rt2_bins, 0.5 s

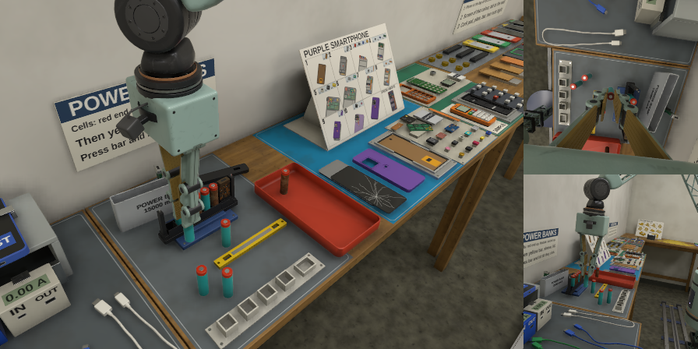R 698 527 130, 1 0 -100, 100 -1 1, 15. Camera 249 767 597, 58 -54 -61, -67 -74 3

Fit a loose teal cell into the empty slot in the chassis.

0 178 130 164 128 128 128 255
